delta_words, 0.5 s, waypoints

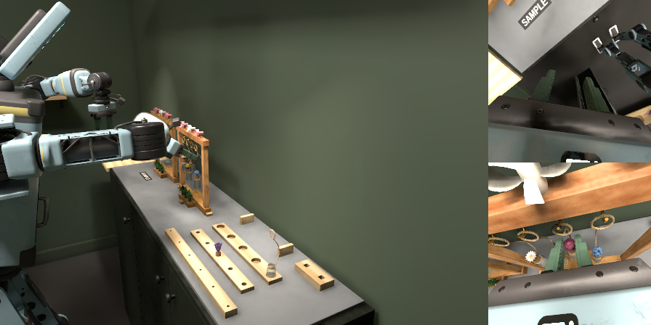R -191 411 1324, 69 56 45, 53 4 -85, 19. L -573 366 1501, 0 100 -2, -35 -2 -94, 51. Base. Camera 602, 0 31 95, 100 -1 0

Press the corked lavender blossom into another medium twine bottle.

R right 0 open 11 L right 0 B500500500
